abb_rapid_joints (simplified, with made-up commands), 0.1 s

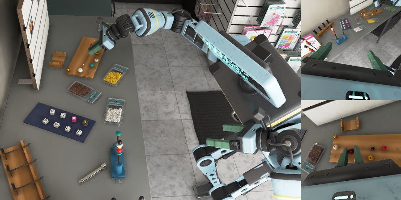R joints 124 74 -76 95 -116 62 37, 653 -511 879, 71 -14 -69, -20 -98 -1, 19. L joints 114 62 -15 141 102 -84 17, 378 191 1072, 60 -62 -50, -79 -53 -30, 110. Torso joints 233. Base. Camera 830 683 1832, -27 -64 -72, -95 28 11
T_ROB_R: MoveAbsJ [124.0,74.0,-76.5,95.5,-115.9,61.7,37.4], v10, fine, tool0;
T_ROB_R: g_MoveTo 18.8;
T_ROB_L: MoveAbsJ [114.2,61.5,-14.5,141.5,102.5,-84.2,16.9], v10, fine, tool0;
T_ROB_L: g_MoveTo 110.0;
Set_torso [232.6];
Set_base [0.0,0.0,0.0];

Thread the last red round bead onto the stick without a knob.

T_ROB_R: MoveAbsJ [126.5,72.2,-77.6,100.9,-115.6,64.2,39.7], v400, fine, tool0;
T_ROB_R: g_MoveTo 12.8;
T_ROB_L: MoveAbsJ [113.3,61.8,-14.3,141.8,102.3,-83.8,16.7], v40, fine, tool0;
Set_torso [235.1];
Set_base [0.2,-0.1,0.0];
